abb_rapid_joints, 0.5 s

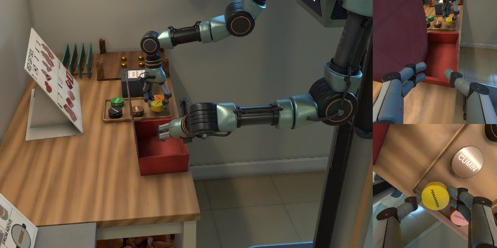R joints 25 13 53 16 -83 36, 512 -345 47, -7 7 -99, 70 -70 -10, 44, tips 0 -31 145, 12 30 146, -12 30 146. L joints 0 -4 89 46 -72 0, 486 43 144, 29 -73 -62, -96 -23 -17, 34, tips 0 26 146, 12 -25 147, -12 -25 147. Torso joints 915. Base. Camera 554 1179 834, -8 -86 -50, -100 10 0
T_ROB_R: MoveAbsJ [24.7,13.4,52.8,15.9,-83.0,36.3], vmax, fine, tool0;
T_ROB_R: g_MoveTo 44.1;
T_ROB_R: Set_thumb [0.0,-30.9,144.9];
T_ROB_R: Set_index [11.5,30.4,146.3];
T_ROB_R: Set_middle [-11.5,30.2,146.1];
T_ROB_L: MoveAbsJ [0.0,-3.6,89.1,46.4,-72.4,0.3], vmax, fine, tool0;
T_ROB_L: g_MoveTo 34.3;
T_ROB_L: Set_thumb [0.0,26.3,145.6];
T_ROB_L: Set_index [11.5,-24.7,147.0];
T_ROB_L: Set_middle [-11.5,-25.4,146.6];
Set_torso [915.1];
Set_base [0.0,0.0,0.0];

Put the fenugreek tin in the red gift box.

T_ROB_R: MoveAbsJ [16.0,17.9,79.3,22.0,-99.6,50.5], vmax, fine, tool0;
T_ROB_R: g_MoveTo 29.2;
T_ROB_R: Set_thumb [0.0,-14.8,140.8];
T_ROB_R: Set_index [11.5,17.0,143.3];
T_ROB_R: Set_middle [-11.5,16.8,143.2];
T_ROB_L: MoveAbsJ [0.0,-3.7,89.2,46.4,-72.4,0.3], vmax, fine, tool0;
T_ROB_L: g_MoveTo 34.6;
T_ROB_L: Set_thumb [0.0,26.4,145.8];
T_ROB_L: Set_index [11.5,-24.8,146.9];
T_ROB_L: Set_middle [-11.5,-26.2,146.8];
Set_base [0.0,-0.2,0.0];
